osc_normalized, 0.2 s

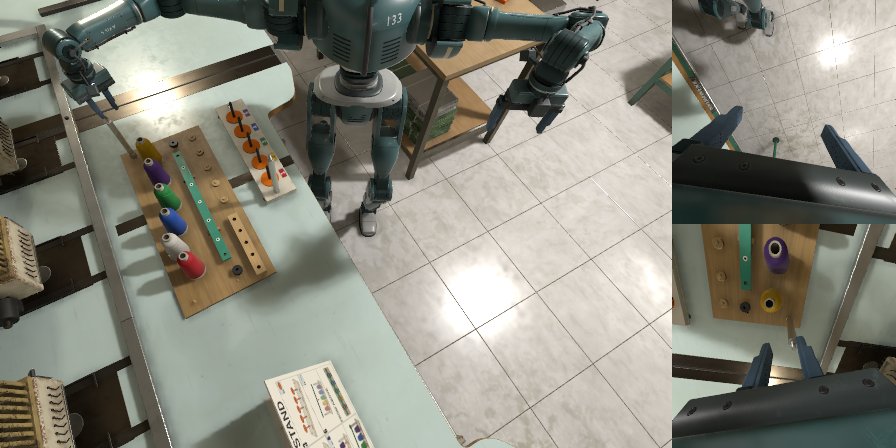R 236 -729 236, 0 0 -100, 79 -61 0, 34. L 362 359 385, 0 0 -100, 0 100 0, 110. Base. Camera 997 -65 1068, -46 1 -89, -4 100 3

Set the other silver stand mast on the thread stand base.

[-0.022, -0.100, -0.036, 0.009, -0.001, 0.121, 0.39, 0.000, 0.000, 0.000, 0.000, 0.000, 0.000, -1.00, 0.000, 0.000, 0.000]
